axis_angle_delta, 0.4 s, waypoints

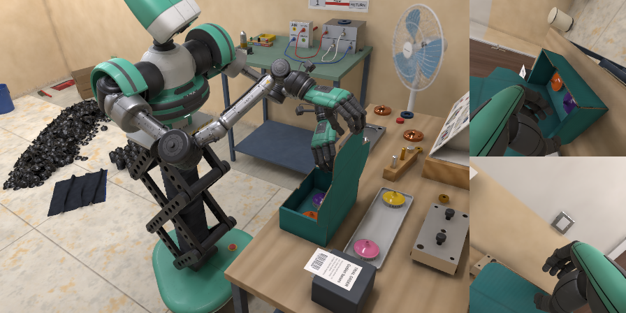R 661 17 1174, 47 2 -88, 88 5 47, 36, tips 15 21 124, 21 71 126, 4 73 125, -12 73 122, -27 75 109. L 568 122 964, 45 3 -89, -5 100 0, 35, tips 15 -22 125, 21 -72 125, 4 -72 125, -13 -71 122, -28 -74 109. Base. Camera 966 -758 1651, -56 62 -56, 78 62 -9

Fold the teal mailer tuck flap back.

right position: -0.1 -0.1 -3.4; gripper: 2.3; thumb: 0.0 0.6 0.0; index: 0.0 -1.0 0.0; middle: 0.0 -0.7 0.0; ring: 0.0 -0.7 0.0; little: 0.0 -0.7 0.0
left position: 0.0 0.1 -3.8; rotation: 0.00 -0.18 -0.98 0.5; gripper: 2.1; thumb: 0.0 -0.7 0.0; index: 0.0 0.7 0.0; middle: 0.0 0.7 0.0; ring: 0.0 0.7 0.0; little: 0.0 0.7 0.0
base: 0.0 0.0 0.0
